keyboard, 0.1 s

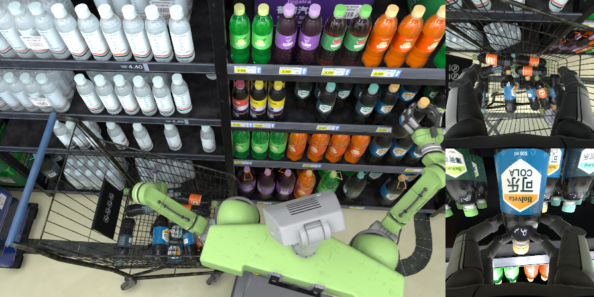R 629 1166 751, 1 1 100, -100 0 1, 55, tips 18 -32 146, 18 39 146, -18 24 146, -18 -20 145. L -341 1520 614, 3 90 43, 100 0 -7, 126, tips 18 73 147, 18 -73 147, -18 -74 147, -18 73 147. Base. Camera 2432, -5 88 47, 100 5 0

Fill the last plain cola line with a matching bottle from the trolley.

R> d3 w13 x15
